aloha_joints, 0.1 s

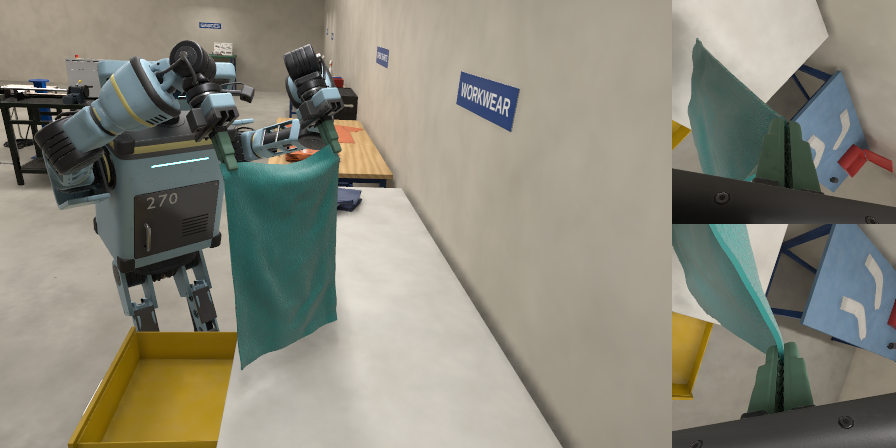R joints 131 17 -71 65 74 -99 -45, 617 -122 1359, 57 1 -82, 82 0 57, 3. L joints 124 17 -58 68 63 -107 133, 614 146 1357, 57 2 -82, 82 1 57, 3. Torso joints 478. Base. Camera 1375 -561 1614, -67 64 -39, 67 74 5
[2.163, 0.293, -1.020, 1.180, 1.096, -1.869, 2.314, 0.02, 2.282, 0.288, -1.242, 1.132, 1.293, -1.734, -0.779, 0.03, 0.478, 0.000, 0.000, 0.000]

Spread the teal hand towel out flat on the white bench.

[2.164, 0.292, -1.020, 1.178, 1.097, -1.870, 2.313, 0.00, 2.282, 0.288, -1.242, 1.130, 1.294, -1.735, -0.780, 0.04, 0.478, 0.000, 0.000, 0.000]
